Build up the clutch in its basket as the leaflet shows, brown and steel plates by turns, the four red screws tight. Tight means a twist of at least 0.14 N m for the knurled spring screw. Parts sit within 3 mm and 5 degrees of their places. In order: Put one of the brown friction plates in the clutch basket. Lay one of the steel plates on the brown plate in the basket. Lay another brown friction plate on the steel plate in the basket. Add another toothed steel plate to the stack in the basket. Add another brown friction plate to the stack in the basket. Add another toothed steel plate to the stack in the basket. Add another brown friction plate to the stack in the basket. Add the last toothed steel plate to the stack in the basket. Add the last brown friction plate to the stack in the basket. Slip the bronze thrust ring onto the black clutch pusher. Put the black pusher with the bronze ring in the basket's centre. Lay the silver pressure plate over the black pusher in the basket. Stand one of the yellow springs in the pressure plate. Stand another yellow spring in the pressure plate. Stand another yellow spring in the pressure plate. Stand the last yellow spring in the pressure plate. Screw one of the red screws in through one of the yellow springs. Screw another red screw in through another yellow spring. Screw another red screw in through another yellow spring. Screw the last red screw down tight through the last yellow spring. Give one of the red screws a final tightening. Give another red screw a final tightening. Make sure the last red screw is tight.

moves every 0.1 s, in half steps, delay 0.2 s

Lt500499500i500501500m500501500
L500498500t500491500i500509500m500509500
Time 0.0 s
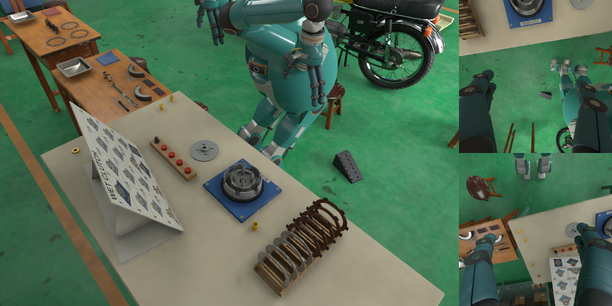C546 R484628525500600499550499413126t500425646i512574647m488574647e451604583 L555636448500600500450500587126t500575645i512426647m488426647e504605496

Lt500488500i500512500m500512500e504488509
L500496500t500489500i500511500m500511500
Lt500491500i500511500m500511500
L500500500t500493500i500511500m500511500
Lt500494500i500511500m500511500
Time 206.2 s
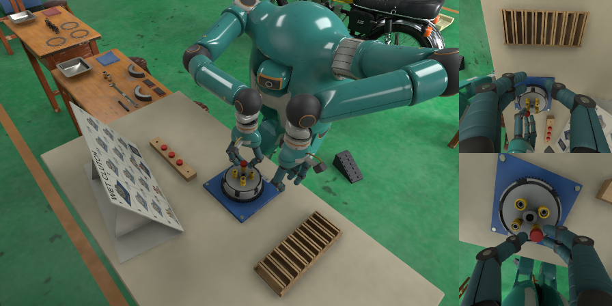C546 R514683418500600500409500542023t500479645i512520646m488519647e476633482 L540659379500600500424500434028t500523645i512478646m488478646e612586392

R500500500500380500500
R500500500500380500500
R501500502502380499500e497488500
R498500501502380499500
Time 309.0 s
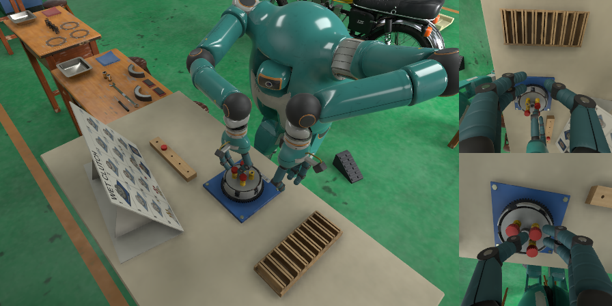C546 R507683412500600500420500560022t500480646i512519647m488519647e479636481 L540659379500600500424500434028t500523645i512478646m488478646e612586392

R498468501500494500500
R488460507501470502500t500501500e490468503
R474460515501442502500t500502499
R447480532501420502500
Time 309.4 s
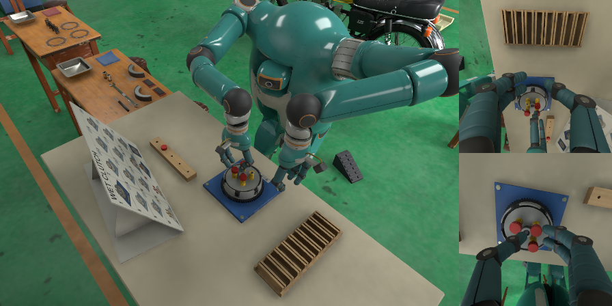C546 R507678412500600500419500559024t500477646i512519647m488519647e479633480 L540659379500600500424500434028t500523645i512478646m488478646e612586392

R423510551501410502500
R407524560501406502500t500501500
R407526560501406502500
R407526560501406502500
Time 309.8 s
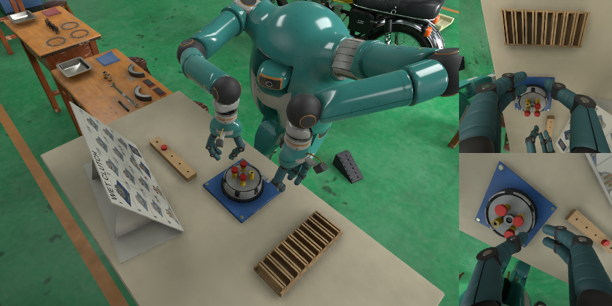C546 R496674419498600500400498509023t500479645i512519647m488519647e469631486 L540659379500600501424500434028t500523645i512478646m488478646e612586392

R407526560501406502500e433506578
R407526560498406501500e439504581
R407526560498406501500e445506584
R407526560500406500500e454506585
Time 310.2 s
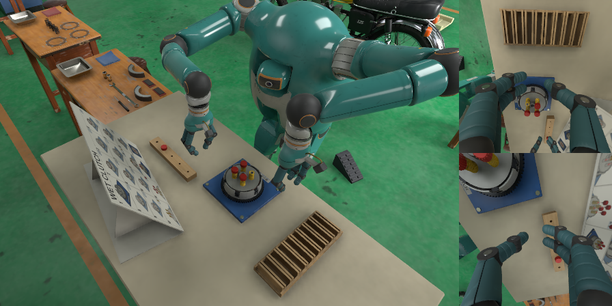C546 R476680431497600498418496443022t500480645i512519647m488519647e453634502 L540659379500600500424500434028t500523645i512478646m488478646e612586392

R409526559500406500500
R410526557497408500500
R418526554497414500500
R443526538498432501500
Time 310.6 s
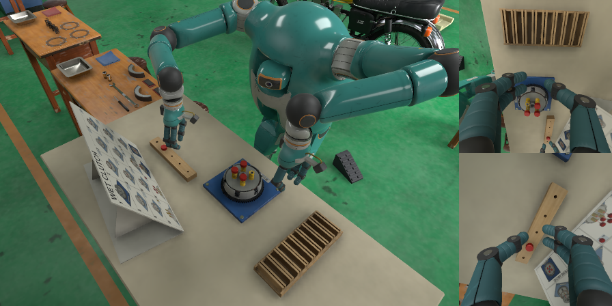C546 R456685444499600495473495404022t500480645i512519647m488519647e442635520 L540659379500600500424500434028t500523645i512478646m488478646e612586392

R469524518500454500500
R488518507500476500500
hold
hold
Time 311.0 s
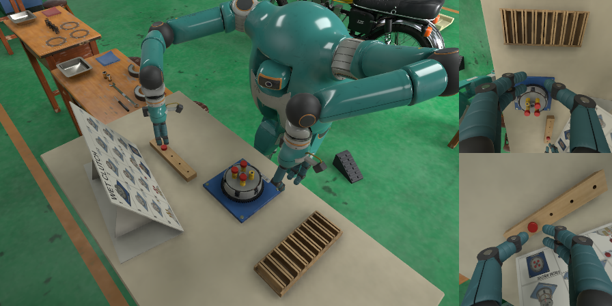C546 R443691452502600493522493403022t500480645i512519647m488519647e439637531 L540659379500600500424500434028t500523645i512478646m488478646e612586392

R500500500500500500500
hold
hold
R501512502
R502526503
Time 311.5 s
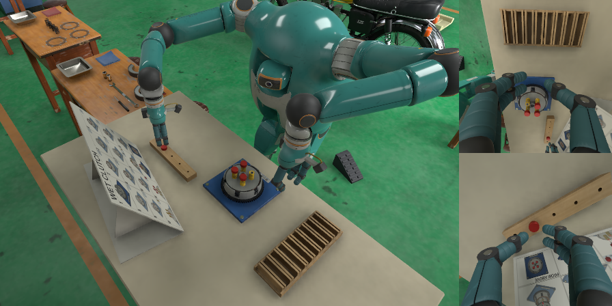C546 R443692452502600493526493404022t500480645i512519647m488519647e439637531 L540659379500600500424500434028t500523645i512478646m488478646e612586392

R502534503
R503532500
R502528499
R500522500
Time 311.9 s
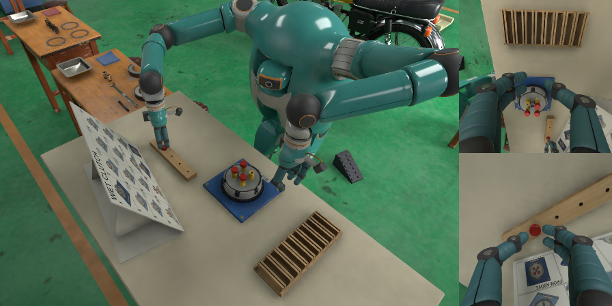C546 R443696453502600493526493404022t500480645i512519647m488519647e439639531 L540659379500600500424500434028t500523645i512478646m488478646e612586392

R500512500
R500506500
hold
hold
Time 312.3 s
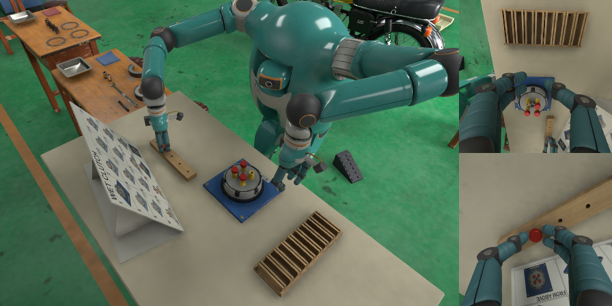C546 R443700453502600493526493404022t500480645i512519647m488519647e440642531 L540659379500600500424500434028t500523645i512478646m488478646e612586392

Rt500504501i500495500m500495500
R500506500500500500500
Rt500504500i500495500m500495500
Rt500506500i500495500m500495500
Rt500504500i500495500m500495500
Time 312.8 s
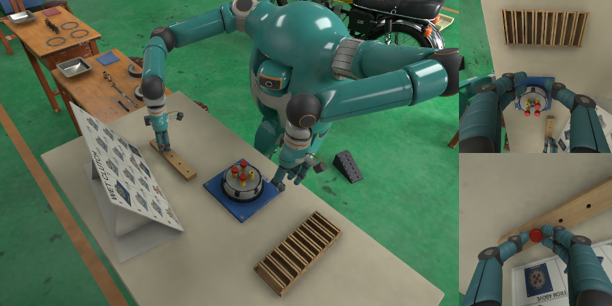C546 R443700453502600494526493404017t500482646i512516647m488516647e440642531 L540659379500600500424500434028t500523645i512478646m488478646e611586392

Rt500501500i500499500m500499500
Rt500509496i500494497m500494497
Rt500517492i500488494m500488494
Rt500523489i500484493m500484493
Rt500521490
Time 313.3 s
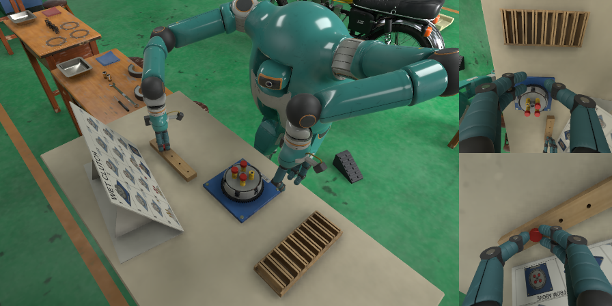C546 R443700453502600494526494404014t500483646i512513647m488514647e440641531 L540659379500600500424500434028t500523645i512478646m488478646e611586392

R499502498i500486494
R499500498m500484493
R499488498500496500500
R500470500500490500500
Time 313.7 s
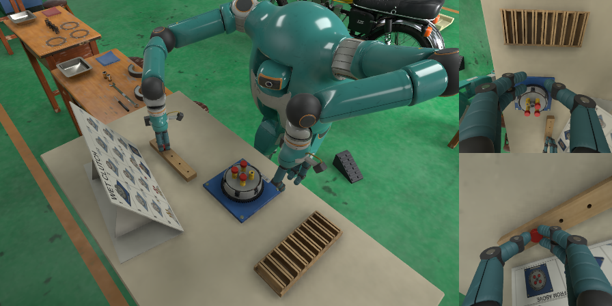C546 R443700453502600494526493404010t500485645i512511646m488513646e440642531 L540659379500600500424500434028t500523645i512478646m488478646e612586392

R512452493500474500500
R536444485500454500500e500466480
R562446473499434498500
R580458467502424499500
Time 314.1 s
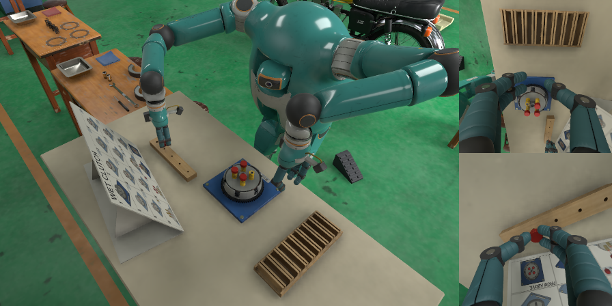C546 R445693452502600494539493408010t500485645i512511646m488513646e439639531 L540659379500600500424500434028t500523645i512478646m488478646e612586392

R590466463502418499500
R591466461500416500500
R591466461499416498500
R593468460500416497500
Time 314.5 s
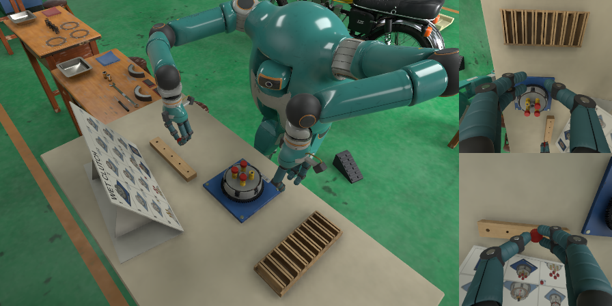C546 R463684445505600496583493444010t500485645i512511646m488513646e442634521 L540659379500600500424500434028t500523645i512478646m488478646e612586392

R593468460502416499500
R591468461500416500500
R590468457499414498500e550472430
R587472449499414498500
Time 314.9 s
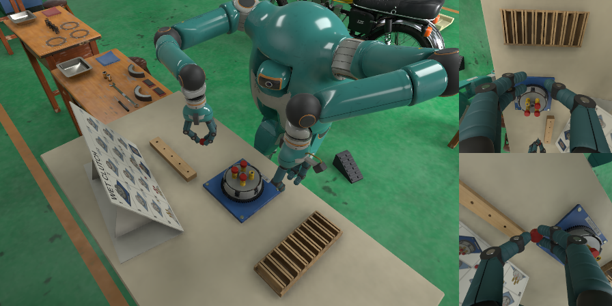C546 R482677437507600501600493503010t500485645i512511646m488513646e449630507 L540659379500600500424500434028t500523645i512478646m488478646e612586392

R583478440500416500500
R581482434500416500500
R578484431499416498500
R577484432499416498500
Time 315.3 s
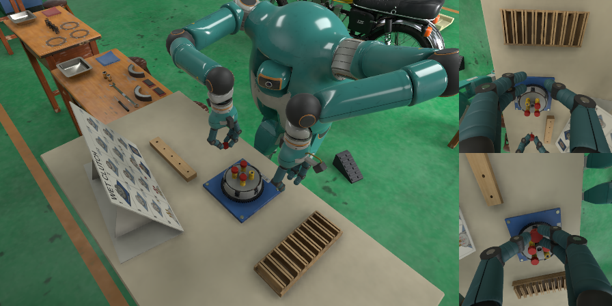C546 R501671426505600505579493561010t500485645i512511646m488513646e462625491 L540659379500600500424500434028t500523645i512478646m488478646e612587392

R568494441497418500500
R555514454498420501500
R534530469498432501500
R515536484497448500500
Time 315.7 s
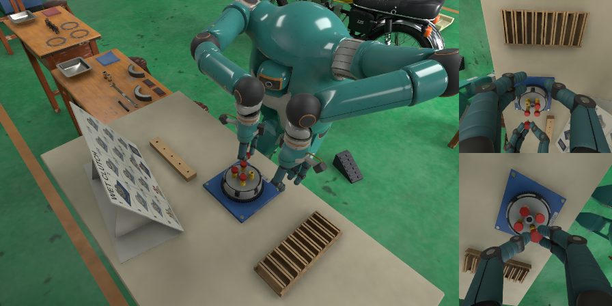C546 R517669413502600507529493595010t500485645i512511646m488513646e483621477 L540659379500600500424500434028t500523645i512478646m488478646e612587392

R504528495499468498500
R500514500
hold
R500500500498500501500
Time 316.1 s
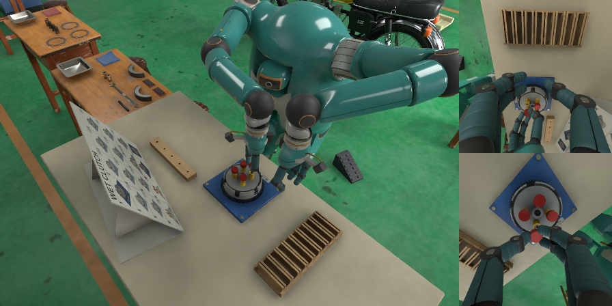C546 R520676410500600507496493600010t500485645i512511646m488513646e491623474 L540659379500600500424500434028t500523645i512478646m488478646e612587392

hold
hold
R499514506e492502503
R500524510499500498500
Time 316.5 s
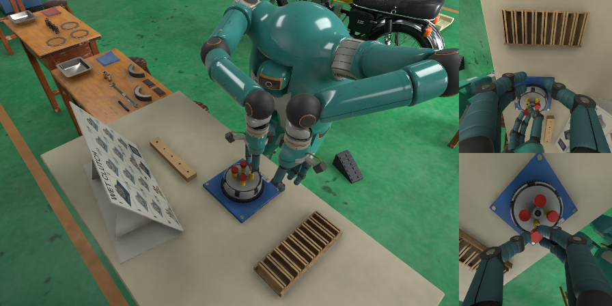C546 R520676410500600507496493600010t500485645i512511646m488513646e491623474 L540659379500600500424500434028t500523645i512478646m488478646e612587392

R499524508
R498518504
R500514500
R502512499
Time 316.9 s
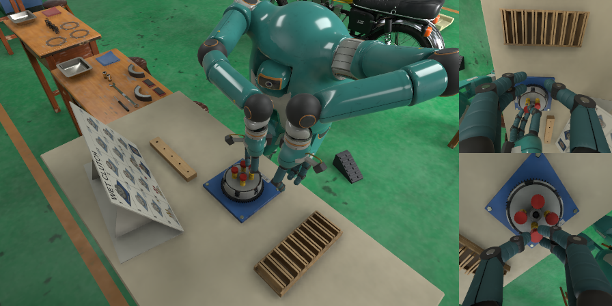C546 R520680411500600506496494600010t500485645i512511646m488513646e489625475 L540659379500600500424500434028t500523645i512478646m488478646e612586392

R501512502
R500514500
R500514500
hold
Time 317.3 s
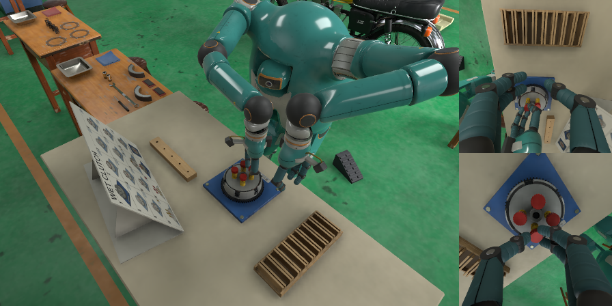C546 R520681411500600506496494600010t500485644i512511646m488513646e489626475 L540659379500600500424500434028t500523645i512478646m488478646e612586392

hold
Rt500518492m500483493
R498512501
R498502501
R500492500
